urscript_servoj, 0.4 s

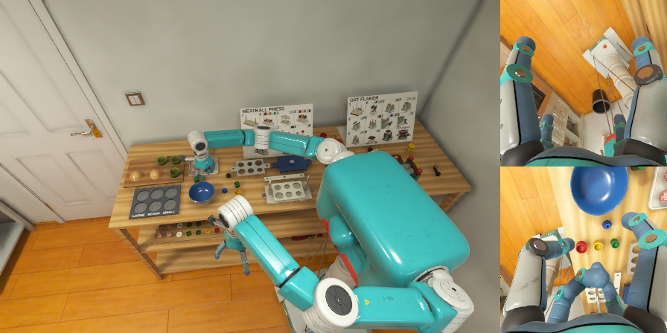R joints 49 60 -22 69 66 -108 161, 505 -513 251, -1 0 -100, -90 -44 1, 33, tips 0 -23 123, 61 0 123, 0 23 123, 17 0 79. L joints 109 17 -71 60 -75 99 -23, 463 -41 419, 1 1 -100, -1 -100 -1, 126, tips 0 73 123, 73 0 123, 0 -73 123, -73 0 123. Torso joints 597. Base. Camera 504 304 1211, -16 -63 -76, -96 29 -4
servoj([0.8481, 1.0485, -0.3926, 1.2098, 1.1468, -1.8806, 2.8020]) # right
rq_move(189) # right
set_thumb([0.000, -0.023, 0.123]) # right
set_index([0.061, 0.000, 0.123]) # right
set_middle([0.000, 0.023, 0.123]) # right
set_ring([0.017, 0.000, 0.079]) # right
servoj([1.9063, 0.2906, -1.2449, 1.0432, -1.3069, 1.7331, -0.4002]) # left
rq_move(0) # left
set_thumb([0.000, 0.073, 0.123]) # left
set_index([0.073, 0.000, 0.123]) # left
set_middle([0.000, -0.073, 0.123]) # left
set_ring([-0.073, 0.000, 0.123]) # left
set_torso([0.597])
set_base([0.000, 0.000, 0.0000])

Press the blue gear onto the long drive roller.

servoj([0.7154, 1.1158, -0.3341, 1.3191, 1.2045, -1.7916, 2.5829]) # right
set_index([0.061, 0.000, 0.124]) # right
servoj([1.9044, 0.2904, -1.2452, 1.0422, -1.3075, 1.7314, -0.4002]) # left
set_base([0.002, 0.000, 0.0007])
